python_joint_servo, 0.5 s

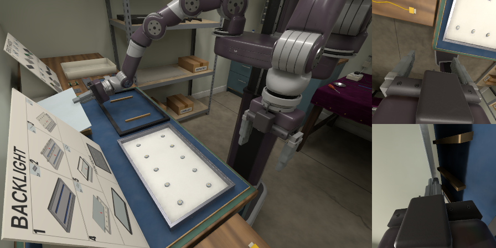R joints 47 91 18 44 -39 -54 107, 576 -574 913, 93 -26 -25, -25 7 -97, 1. L joints -5 36 25 92 -2 27 -8, 464 157 1011, 0 2 -100, -26 -97 -2, 94. Torso joints 865. Base. Camera 841 212 1306, -66 -50 -57, -63 78 5
right.servo_j([0.820, 1.591, 0.320, 0.774, -0.679, -0.940, 1.860])
right.gripper.move(0.001)
left.servo_j([-0.085, 0.631, 0.440, 1.605, -0.035, 0.463, -0.147])
left.gripper.move(0.094)
torso.move(0.865)
base.move(0.000, 0.000, 0.000)

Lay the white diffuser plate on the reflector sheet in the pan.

right.servo_j([0.820, 1.521, 0.350, 0.828, -0.672, -0.956, 1.848])
right.gripper.move(0.000)
